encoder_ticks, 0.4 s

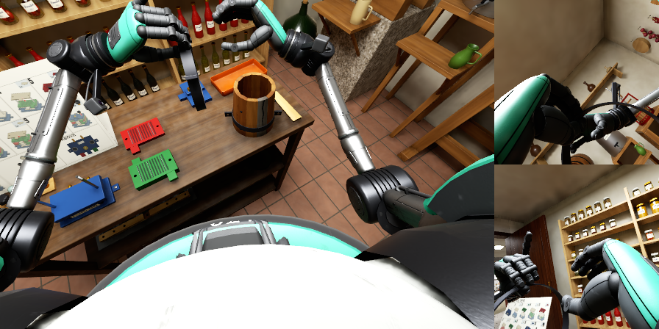R joints 24 13 -11 86 116 -55 -37, 521 -22 1215, -5 98 -18, 66 17 73, 40, tips 15 20 124, 21 74 125, 4 74 125, -13 75 122, -28 77 109. L joints 29 30 -20 91 136 -69 -97, 463 54 1225, 20 -92 -35, 29 40 -87, 0, tips 17 -41 122, 20 -53 119, 4 -50 122, -11 -46 114, -40 -122 85. Torso joints 418. Base. Head -8 62. Camera 67 -9 1458, 46 -7 -89, -14 -99 0
2327,2193,1924,3025,3366,1420,1630,40,15,20,124,21,74,125,4,74,125,-13,75,122,-28,77,109,2374,2391,1820,3081,3598,1262,942,0,17,-41,122,20,-53,119,4,-50,122,-11,-46,114,-40,-122,85,418,0,0,2048,1956,2753

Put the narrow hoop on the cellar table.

2326,2174,1887,2987,3434,1445,1603,40,15,19,124,21,74,125,4,74,125,-13,75,122,-28,77,109,2375,2392,1820,3081,3599,1263,943,0,17,-62,112,20,-46,116,5,-43,119,-11,-46,114,-40,-122,85,418,0,0,2048,1955,2753
